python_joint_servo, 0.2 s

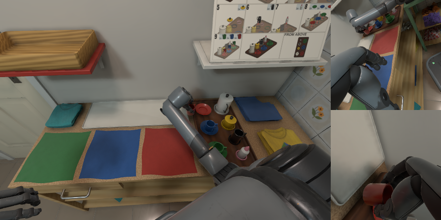R joints 7 13 -4 97 -26 -83 9, 527 -412 83, -25 -52 -82, 95 -30 -10, 39, tips 17 18 123, 26 74 125, 6 72 125, -14 43 56. L joints -21 54 27 125 -82 94 117, 312 280 238, 0 0 -100, -17 99 0, 96, tips 17 13 122, 29 -106 123, 6 -107 125, -18 -107 121. Torso joints 667. Base. Head -28 48. Camera 119 -37 660, 59 -31 -74, -47 -88 0
right.servo_j([0.126, 0.226, -0.069, 1.701, -0.460, -1.449, 0.164])
right.gripper.move(0.039)
right.move_thumb(0.017, 0.018, 0.123)
right.move_index(0.026, 0.074, 0.125)
right.move_middle(0.006, 0.072, 0.125)
right.move_ring(-0.014, 0.043, 0.056)
left.servo_j([-0.375, 0.939, 0.465, 2.189, -1.429, 1.649, 2.039])
left.gripper.move(0.096)
left.move_thumb(0.017, 0.013, 0.122)
left.move_index(0.029, -0.106, 0.123)
left.move_middle(0.006, -0.107, 0.125)
left.move_ring(-0.018, -0.107, 0.121)
torso.move(0.667)
base.move(0.000, 0.000, 0.000)
head.move(-0.490, 0.839)

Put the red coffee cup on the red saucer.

right.servo_j([0.189, 0.208, -0.036, 1.617, -0.519, -1.521, 0.261])
right.gripper.move(0.024)
right.move_thumb(0.018, 0.033, 0.121)
right.move_index(0.025, 0.066, 0.124)
right.move_middle(0.006, 0.064, 0.123)
right.move_ring(-0.013, 0.043, 0.056)
head.move(-0.488, 0.838)
